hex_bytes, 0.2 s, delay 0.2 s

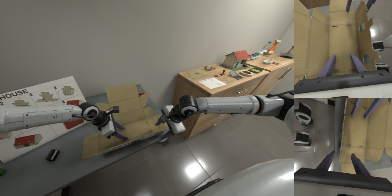R 77 501 313, -30 94 17, -30 -26 92, 69. L -135 521 309, 37 91 18, 43 0 -90, 60. Base. Camera 540, 0 64 77, 100 0 0

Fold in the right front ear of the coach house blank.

7A990283481B83E7EC760800800800800800800877800800800
